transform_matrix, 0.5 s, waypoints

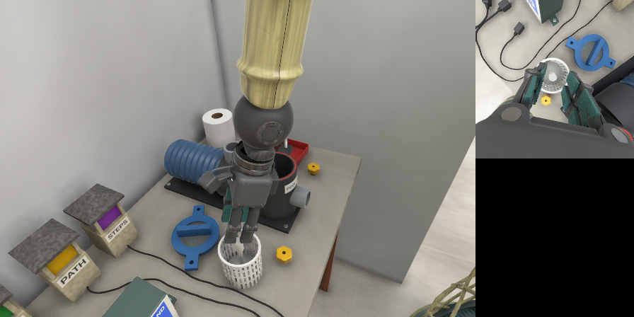R 691 -302 165, 27 -4 -96, -13 -99 0, 39. Base. Camera 737 41 596, -15 -77 -62, -96 27 -11
matrix: 0.954 -0.128 0.273 0.691 -0.122 -0.992 -0.037 -0.302 0.275 0.002 -0.961 0.165; gripper: 0.039
base: 0.000 0.000 0.000

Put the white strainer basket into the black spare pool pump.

matrix: 0.953 -0.128 0.275 0.691 -0.123 -0.992 -0.035 -0.303 0.277 0.000 -0.961 0.123; gripper: 0.031
